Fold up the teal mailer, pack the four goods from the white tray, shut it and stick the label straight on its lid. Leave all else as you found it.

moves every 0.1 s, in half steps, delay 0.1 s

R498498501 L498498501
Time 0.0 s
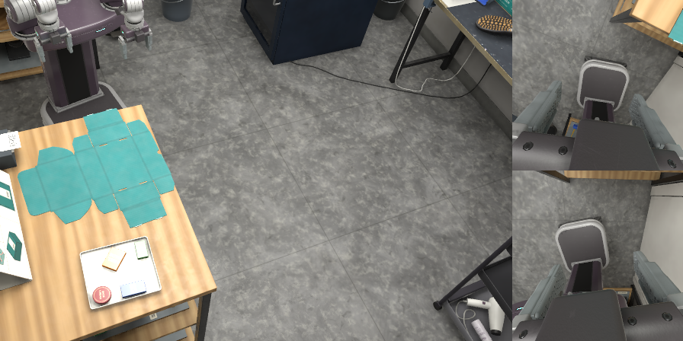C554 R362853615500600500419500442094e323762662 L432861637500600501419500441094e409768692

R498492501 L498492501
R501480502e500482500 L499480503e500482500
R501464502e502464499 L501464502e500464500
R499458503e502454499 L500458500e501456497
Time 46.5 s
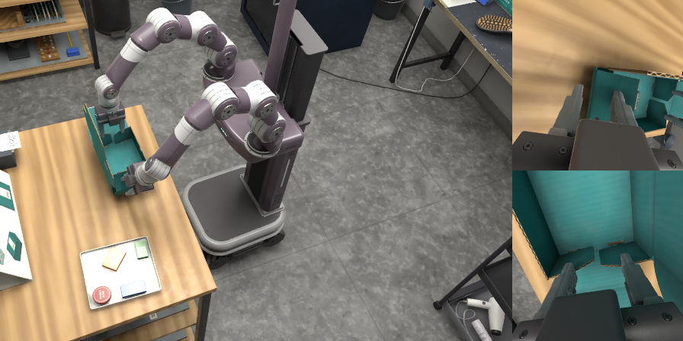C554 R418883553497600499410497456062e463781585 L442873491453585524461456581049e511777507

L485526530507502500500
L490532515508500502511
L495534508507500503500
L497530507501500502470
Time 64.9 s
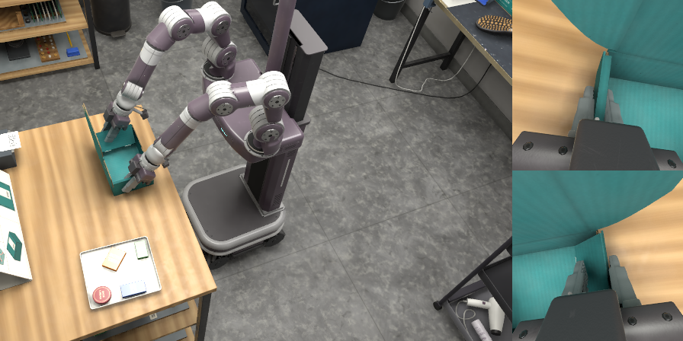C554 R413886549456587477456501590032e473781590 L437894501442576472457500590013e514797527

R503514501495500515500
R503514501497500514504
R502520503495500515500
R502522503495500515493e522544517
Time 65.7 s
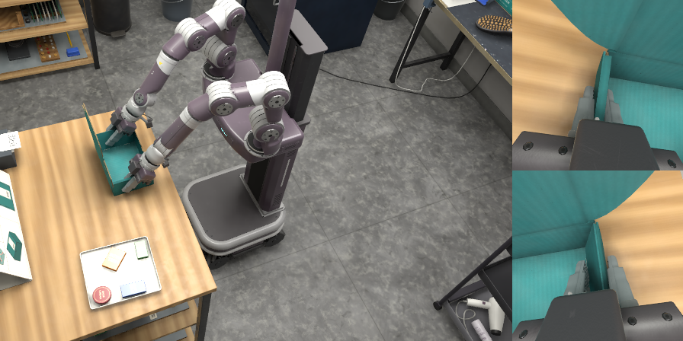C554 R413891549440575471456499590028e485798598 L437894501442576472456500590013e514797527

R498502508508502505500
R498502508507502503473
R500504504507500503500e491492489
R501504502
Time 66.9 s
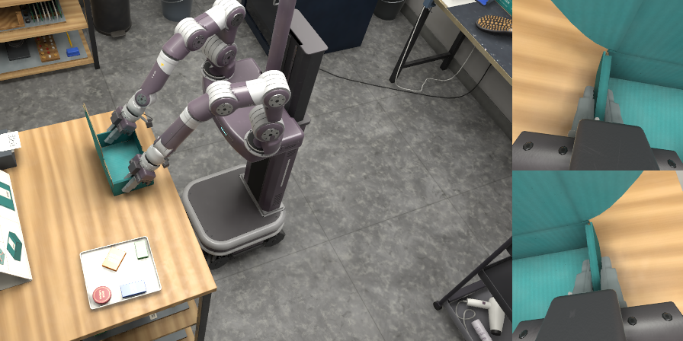C554 R413891550439574471457500590013e485798598 L437894501442576472457500590013e514797527

hold
hold
hold
hold
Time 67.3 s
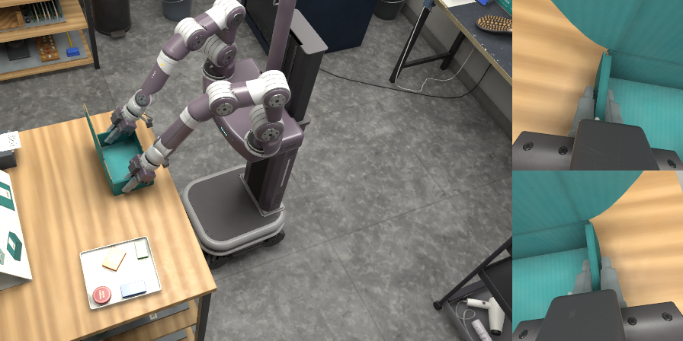C554 R413891551439574471457499590012e485798598 L437894501442576472457500590013e514797527

hold
hold
hold
R500508500499500498507
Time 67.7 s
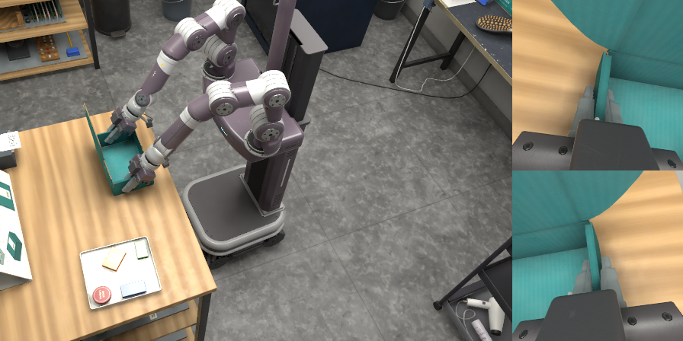C554 R413891551439574471457499590012e485798598 L437894501442576472457500590013e514797527

R500514500
R500520500
R501526502
R501532502
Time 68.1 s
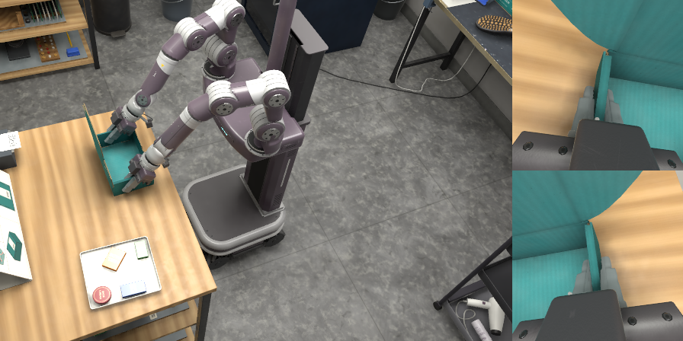C554 R413892550439574471457500590014e484798598 L437894501442577472457500590013e513797527

R501532502502500499507
R501536502
R501538502
R500536500498500501507
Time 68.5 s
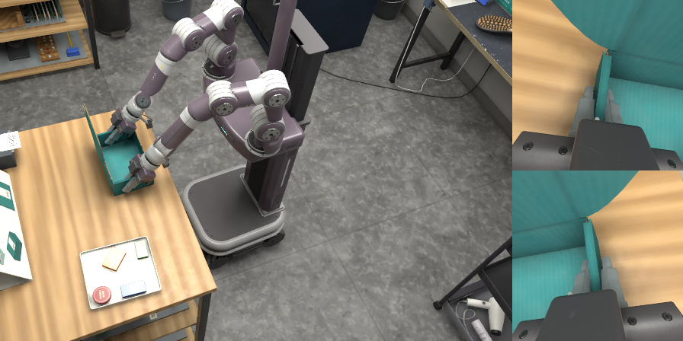C554 R413893550440575472457500590014e482797596 L437894501442576472456500590013e513797527

R498532501499500503500
hold
hold
hold
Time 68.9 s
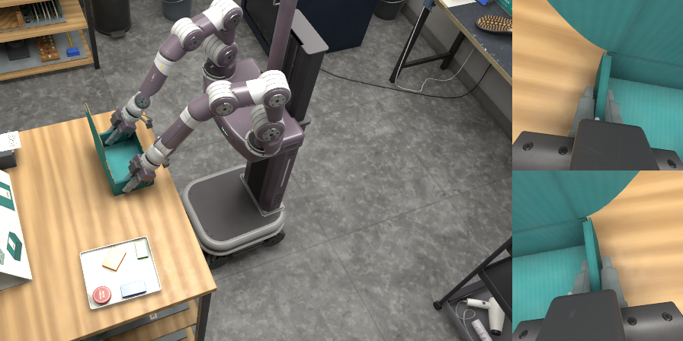C554 R413894551441576472457500590014e481797596 L437894501442576472456500590013e513797527

R498516501498500504510 L496498500496500505511
R498502501499500505530 L496494500496500505531
R497490499 L496488500
R499484498 L496484500
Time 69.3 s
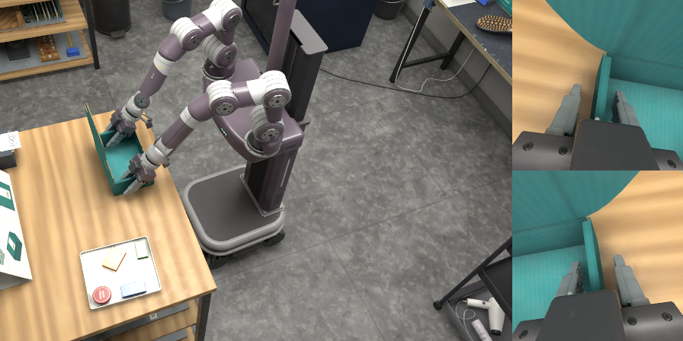C554 R413893551441576472457499590044e481796596 L437894500442576471456500590044e514796527

R499486498
L500492500
hold
hold
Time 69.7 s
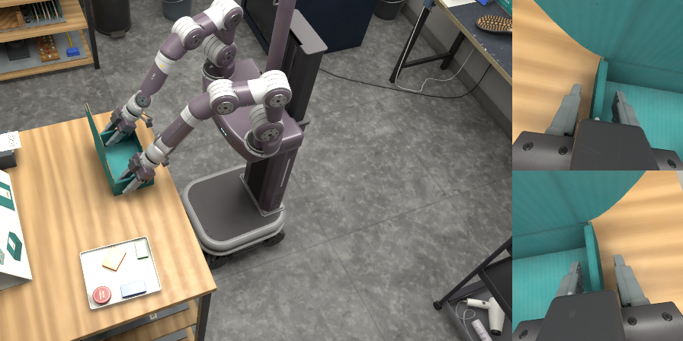C554 R413892551440574471457499590044e483796597 L436892500440575471456500590044e515795528

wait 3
L504498502
hold
L503500501
hold
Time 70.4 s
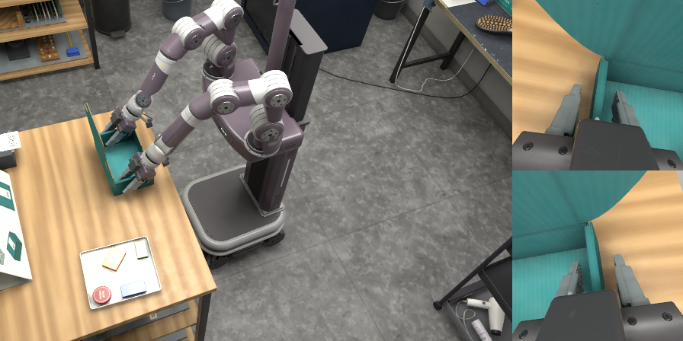C554 R413892551439574471457499590044e483796597 L437892501440575471456501590044e515795528

hold
L503498501501500502497
hold
L503498501500500500497
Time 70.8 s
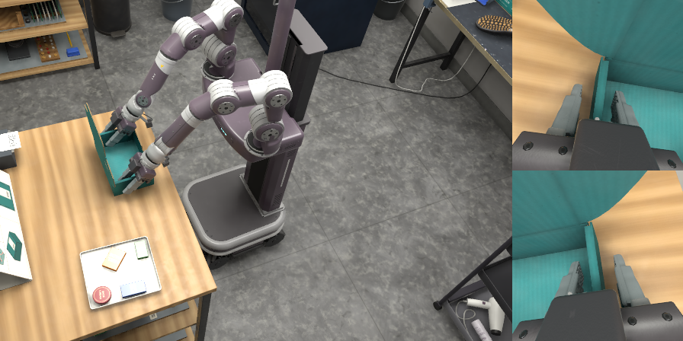C554 R413892551439574471457499590044e483796597 L437892501440575471456500590041e516796528

L501500502
L500500500500500500497
hold
L503498501500500500497
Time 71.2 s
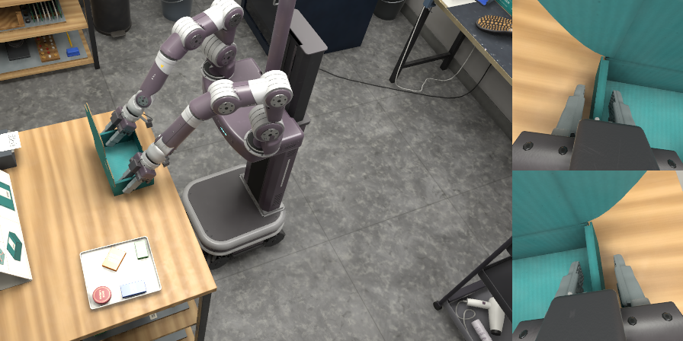C554 R413892551439574471457499590044e483796597 L437892500440575471456500590035e515796528

hold
L501498502500500500497
hold
L501500502500500500497
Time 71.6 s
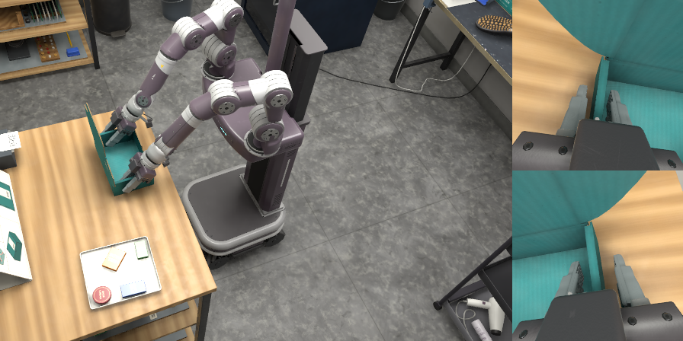C554 R413892551439574471457499590044e483796597 L437892501440575471456500590029e515796528

hold
L502498499500500500497
L502498499
L503498501500500500497
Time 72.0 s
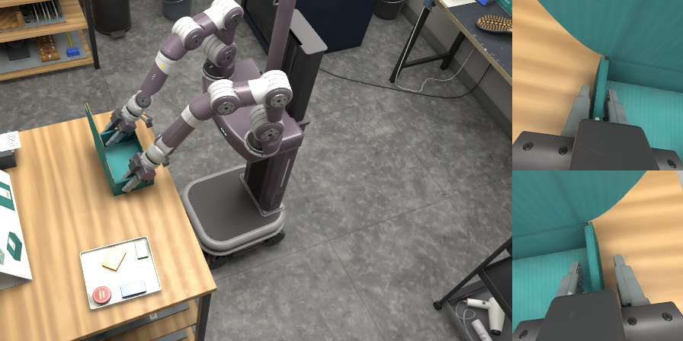C554 R413892551439574471457499590044e483796597 L437892500440575471456500590023e515796528

hold
L501498502500500500497
hold
hold
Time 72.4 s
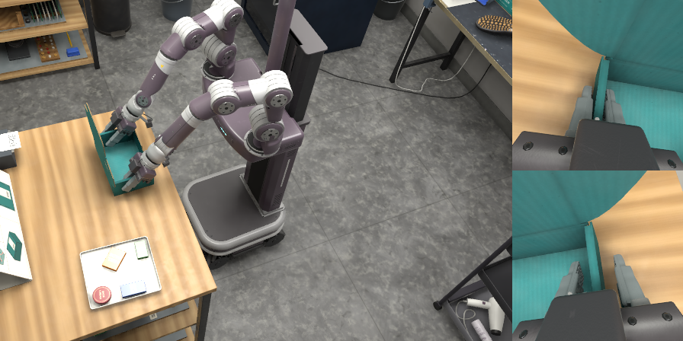C554 R413892551439574471457499590044e483796597 L437892501440575471456500590017e515796528

hold
L502498499498500501497
hold
L501500502500500500497
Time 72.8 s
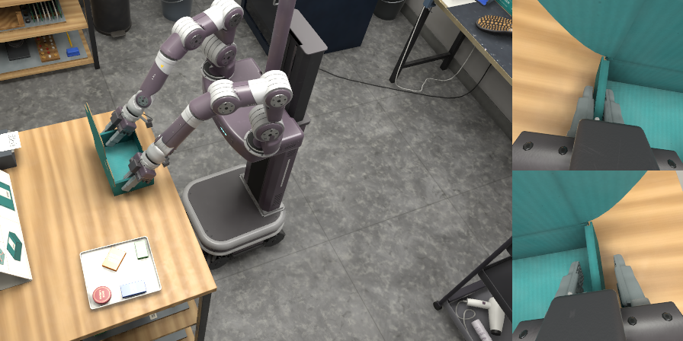C554 R413892551439574471457499590044e483796597 L437892500440575471456500590015e515796528

L501500502
L503504501
L503510501
L503518501
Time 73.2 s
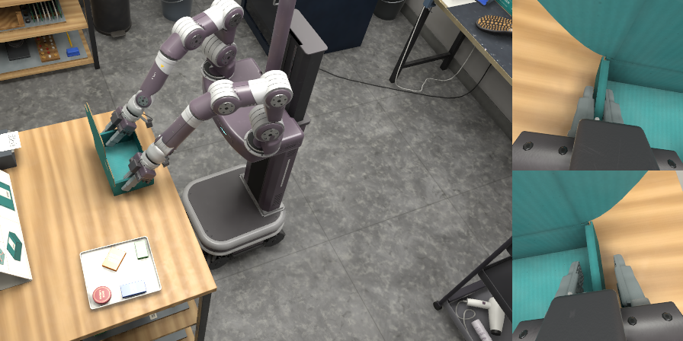C554 R413892551439574471457499590044e483796597 L437892501440575471456500590014e515796528

L503524501
L503526501
L502526499
L502530499
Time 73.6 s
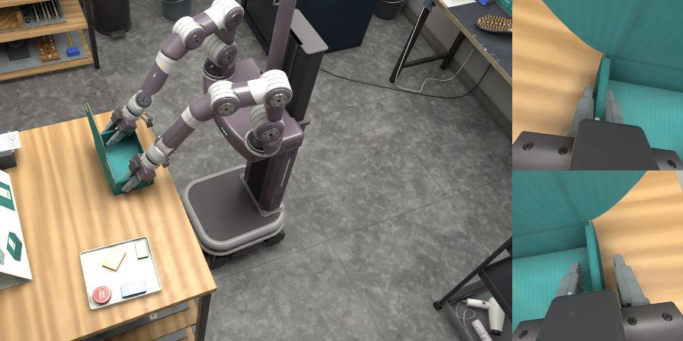C554 R413891551439574471457499590044e483796597 L437894501440575471456500590015e515797528

L502534499
L502536499
hold
hold
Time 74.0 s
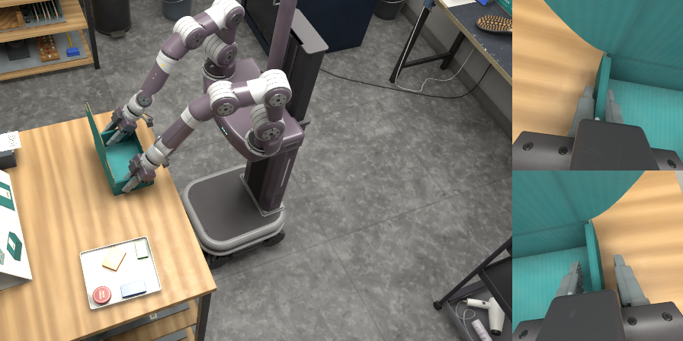C554 R413891551439574471457500590044e483796597 L437894501441576471456500590014e514798527

hold
hold
hold
L500524500498502504508
L500514500498502504530
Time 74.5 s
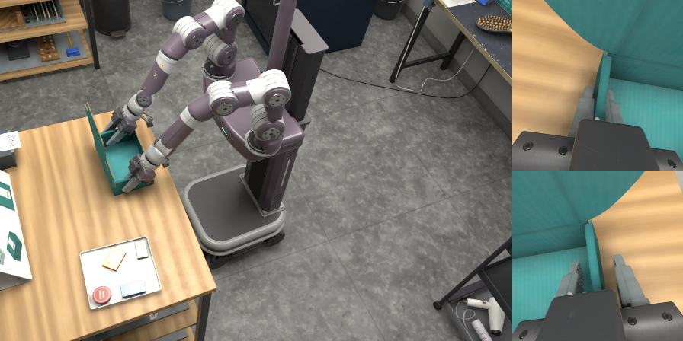C554 R413891551439574471457500590044e483796597 L437894501442576472456500590014e514797527

L499506498
R502496499501500497500 L499496498
R504490500504500491500 L500488500498500501500
R505484501508500486500 L501480502503500493500
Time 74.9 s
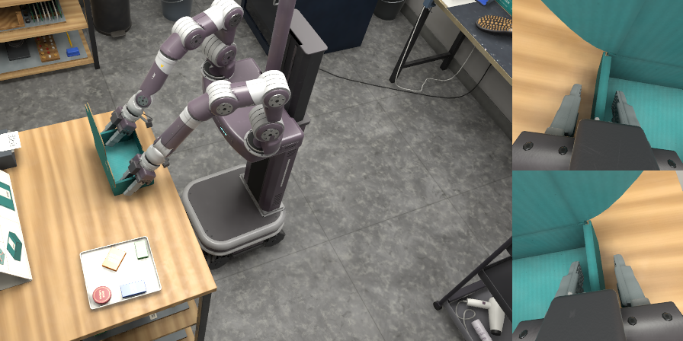C554 R413891551440575471457500590044e483796597 L437894501442577472456500590044e514796527

R505478501509500483500 L499474503506500487500
R507478503509500483500 L502474503508500486500
R507482503507500484500 L505480504506500487500
R505486501506500487500 L505484504504500491500
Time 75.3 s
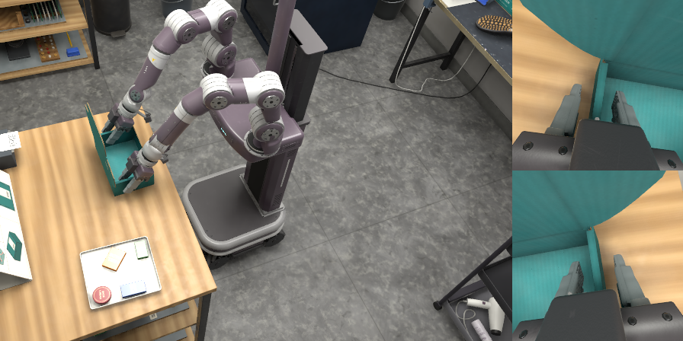C554 R414888551450583476457500590044e475782591 L438889501450583476456500590044e507785525

R504488500504500491500 L504486502505500492500
R503488501505500492500 L503488501505500492500
R504486502503500493500 L503490501503500493500
R504488502503500493500 L504490502503500493500
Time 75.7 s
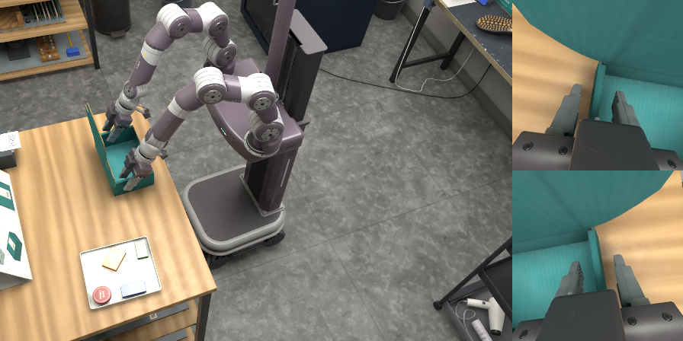C554 R414886551456587479456500590044e471778588 L438887501454586478456500590044e504780524

R503488501501500495500 L504490502503500493500
R503488501502500496500 L504490502501500495500
R501488502502500496500 L503490501502500496500
R504488502502500496500 L505490501502500496500
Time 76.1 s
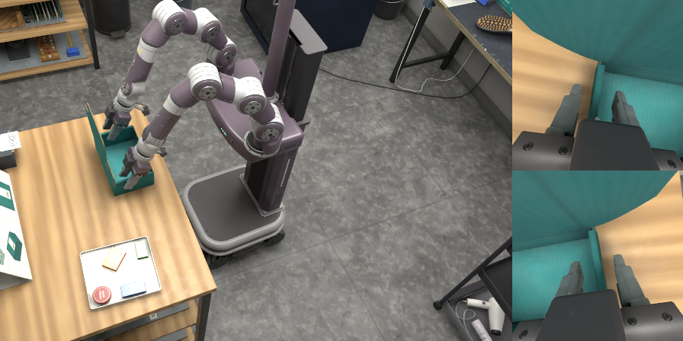C554 R415883551460589481456500590044e468772586 L438885502459589480456500590044e500775523

R502488503502500496500 L504490500501500495500
R501488502504500495500 L504490502501500495500
R501488502503500493500 L503490501503500493500
R504488500503500493500 L503488501503500493500
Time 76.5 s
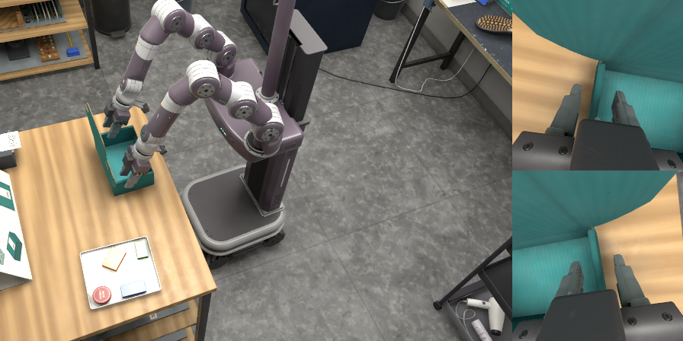C554 R415881552463591483457499590044e469771587 L439883502462590481456500590044e499773523

R505488501503500493500 L504488502503500493500
R505488501503500493500 L504488502504500495500
R505484504503500493500 L505486501503500493500
R504478507504500491500 L507478503505500490500
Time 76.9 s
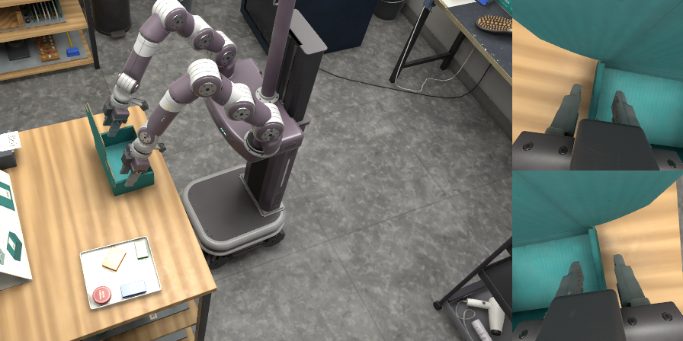C554 R416879552467593485457499590044e469770588 L440881502465592483456500590044e500772523

R504464521507500484500 L514452508509500483500
R498454539509498480500 L520432514513502478500
R484460559507498484500 L517448513510502485500
R467476574504498491500
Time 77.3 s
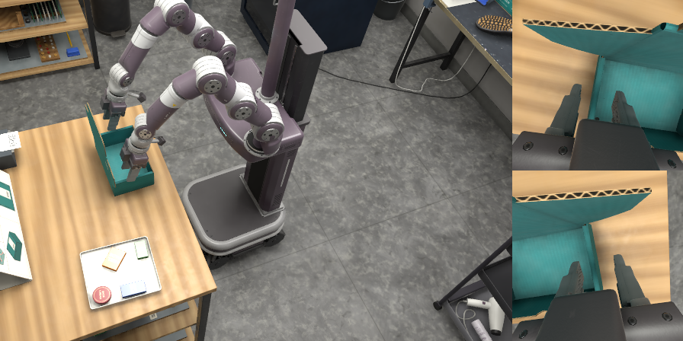C554 R416871558478597489456500590044e470766594 L442871503477597489457499590044e506767523

R456490585504500495500 L501498502501500497500
R450494591504500495500
R449496594504498495500
R452498587504498495500
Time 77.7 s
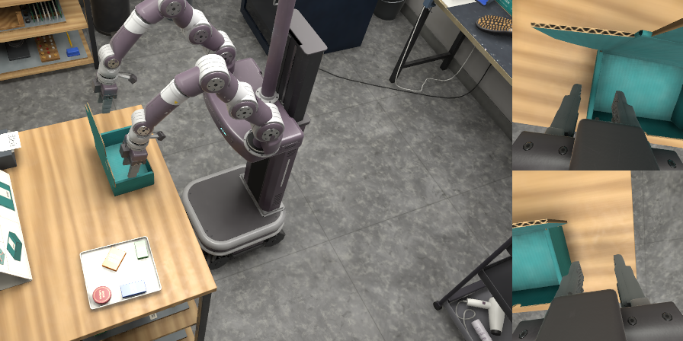C554 R408869573482598491455500590044e466766600 L442870504479597490457499590044e505768523

R471498557
R490498522
hold
hold
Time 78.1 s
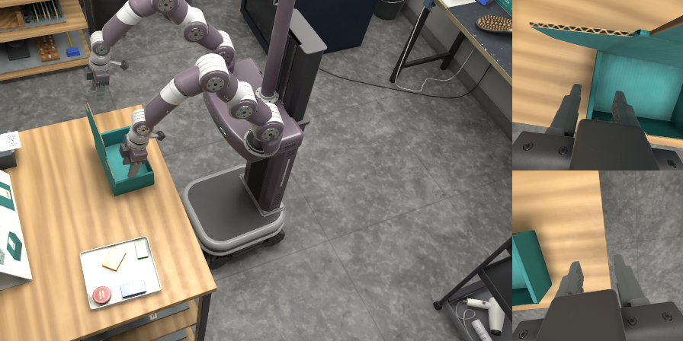C554 R401869585485599492454501589044e462768606 L442870504479597490457500590044e505767523

hold
hold
B500501498
B499503493
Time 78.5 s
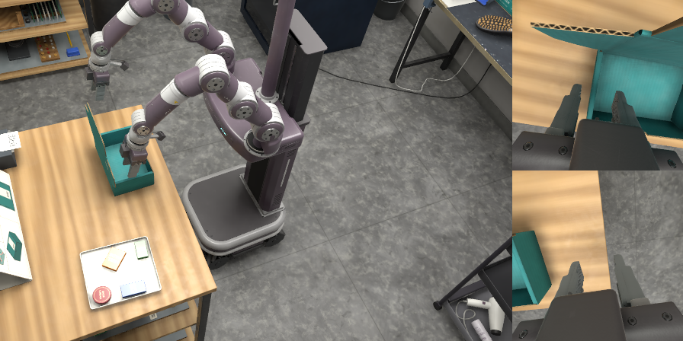C554 R401869585485599492455500589044e462768606 L442870504479597490457500590044e505767523

B497506486
B495509478
B494512470
B493515462
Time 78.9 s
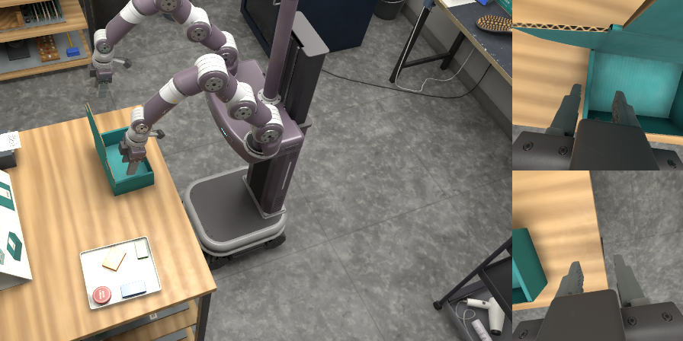C554 R404869590484599493459500591044e465768607 L441870507478597491461500592044e505767523

B492518455
B491520448
B490523442
B489525437
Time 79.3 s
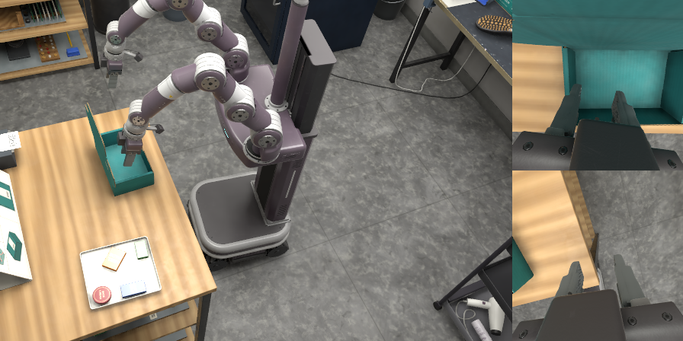C554 R412869604484599495472500596044e475768612 L438870517477597494474500597044e504767524

B488528431
B488530426
B487531422
B486532420
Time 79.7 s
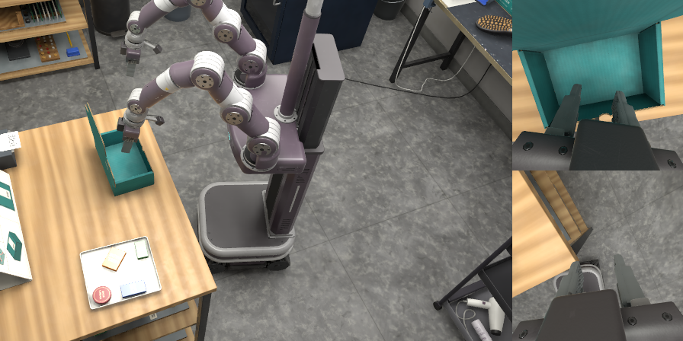C554 R428869622483599499492500600044e491768617 L436870531477597499494500600044e502767525

B486534417
B486535415
B486535413
B486535413
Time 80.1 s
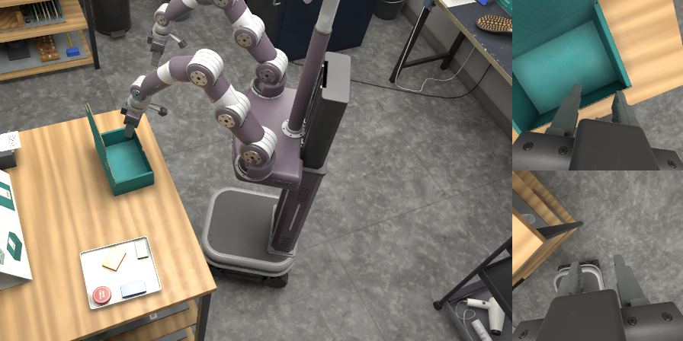C554 R452869639483599503516500599044e511768619 L437870549477597505519500598044e500768527

B486535413
B486534414
B486534416
B486533419
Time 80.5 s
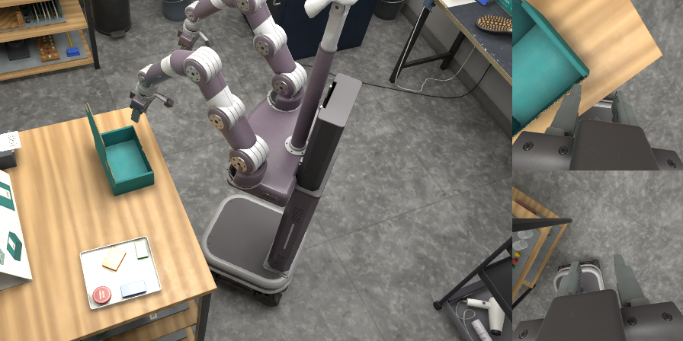C554 R480869650484599507541500591044e532768616 L443870567479597510543500590044e498768530

B487532422
B488530426
B488528430
B489526435
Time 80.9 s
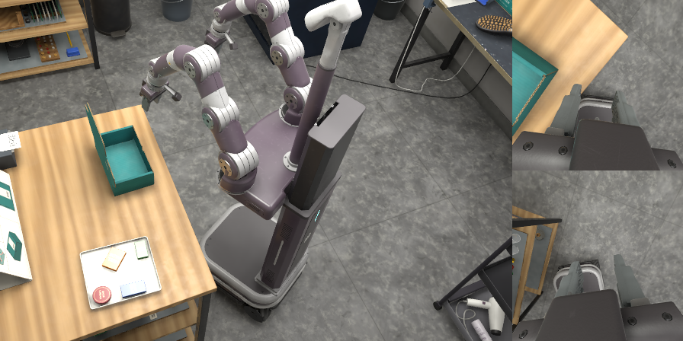C554 R507869653486598510560500580044e550768608 L452870580482597515562500579044e497768532

B490523441
B491521447
B491518454
B493516461
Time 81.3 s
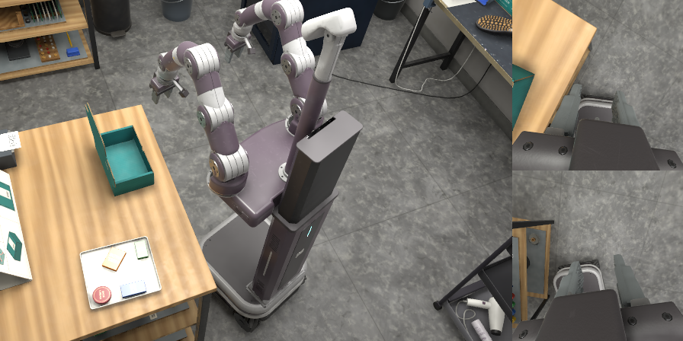C554 R527869652488599513573500569044e562768600 L460870589484597518574500567044e497768534

B494513468
B495510476
B497506484
B499503492
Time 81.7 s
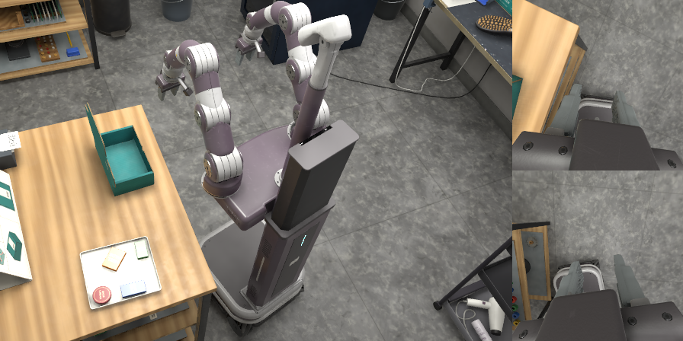C554 R537869650489598514579500562044e569768594 L465870593486597519580500560044e497768535

hold
hold
L501498497
hold
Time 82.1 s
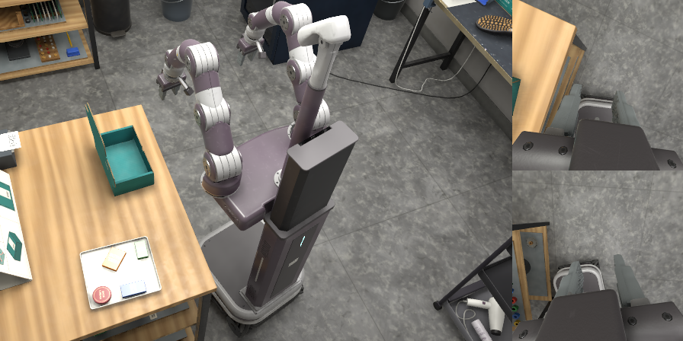C554 R537869650490599514579500562044e569768593 L466870593486597519580500560044e497768536

hold
hold
L499498491500496500504
L494500452500480500500
L489502408499462498503
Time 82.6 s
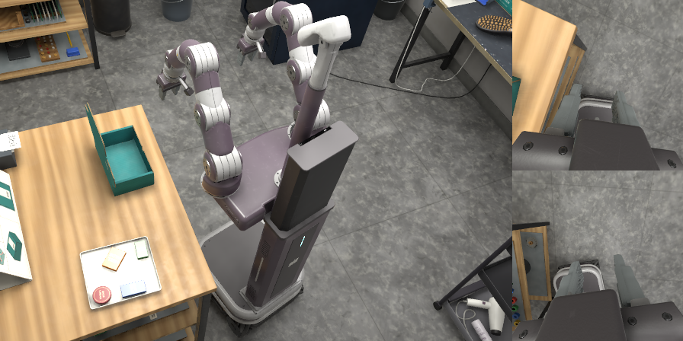C554 R537869650490599514579500562044e569768593 L465870593486597519580500561048e497767535

L486502384501452497500
L484502381501450497504
L485504383499450498500
L485504383497450499503
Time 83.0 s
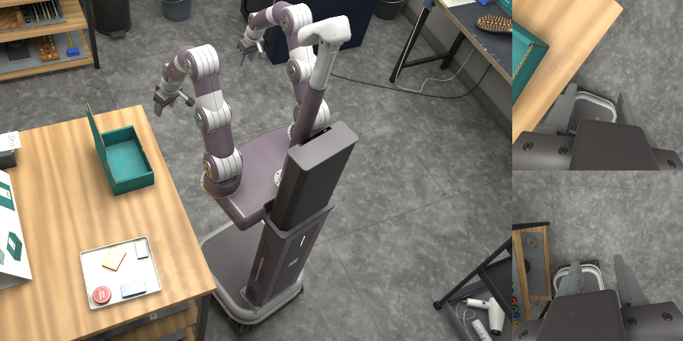C554 R538869650489599514579500562044e569768593 L463871572482597515558498582055e497761525

L487502382497450499500
L487502382498450497504
L487502382498450497500
Re500500500 L486502380497450499503e506496447
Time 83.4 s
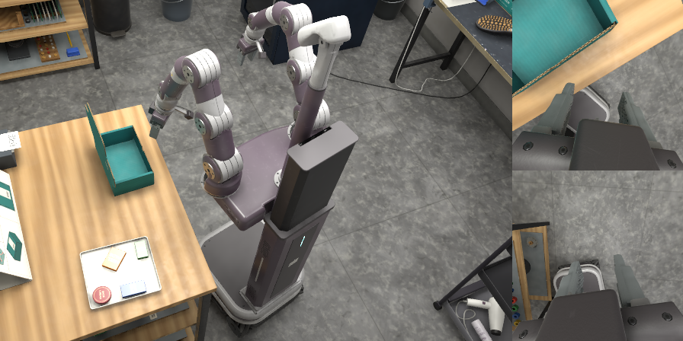C554 R538869650489599514579500562044e569768594 L459872545480598507521498598062e497756513

L487502382497450499500e510500447
Re500502500 L489504381497450499503e509502450
L487502382497450499500e505500455
Re500500500 L485502383497450499506e505502457
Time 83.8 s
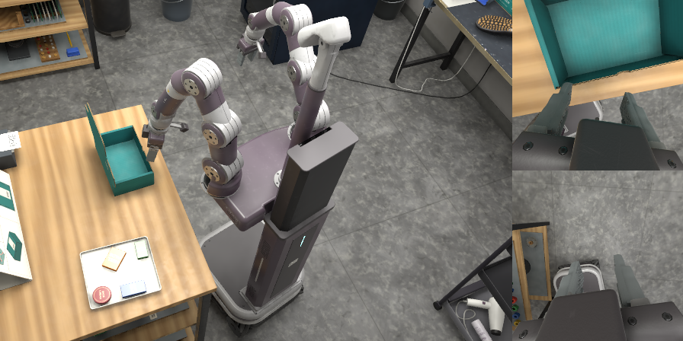C554 R538869649489599514579500562044e569768593 L457873524480598500490498600068e498756504

L487502382498450497500
L486500380499450498500
L486502380497450499500
L482504382497450499500
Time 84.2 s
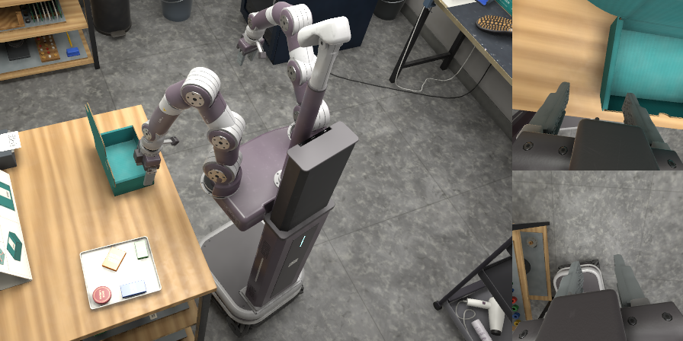C554 R537869650490599514579500562044e569768593 L454874497483598493452498588074e497757494

L478506382497450499500
L477508381497450499500
L477508381499450498500
L475508382500450500500
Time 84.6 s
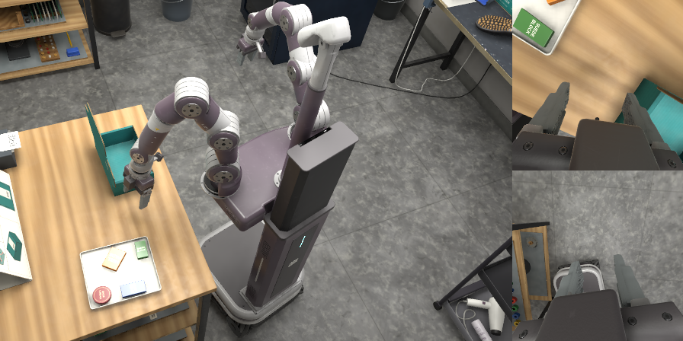C554 R537869650490599514579500562044e569768593 L450876477487599488428499569074e491758487

L475508382498450501500
L475508382498450501500
L476508383499450498500
L476510383499450498500
